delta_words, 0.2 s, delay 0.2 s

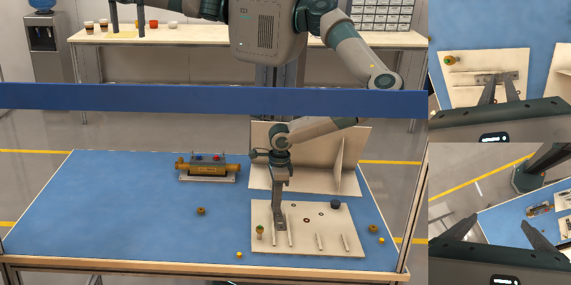R -340 370 1705, 0 100 0, 83 0 -55, 128. L 205 841 1187, 0 100 0, -4 0 100, 23. Base. Camera 889, 0 45 89, 100 0 0

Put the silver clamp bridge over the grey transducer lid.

R right 0 L right 10 down 3 near 10 tipaway 0 B500500500
